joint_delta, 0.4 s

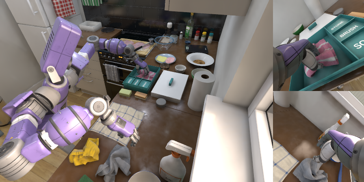R joints 145 50 -97 111 -104 77 -117, 549 -160 143, 0 0 -100, 100 0 0, 42, tips 15 19 124, 21 75 126, 4 75 125, -13 76 121. L joints 88 103 -64 104 101 -45 -8, 437 488 23, 2 -1 -100, -99 14 -2, 33, tips 15 -26 124, 21 -71 125, 4 -77 125, -13 -70 122. Torso joints 370. Base. Camera 723 -506 754, -24 71 -66, 96 29 -5

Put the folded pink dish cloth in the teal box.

R500500500500500500500499t500500500i500501500m500500500r500500501 L502501508500501489502467t503468488i499518495m500511498r500502500
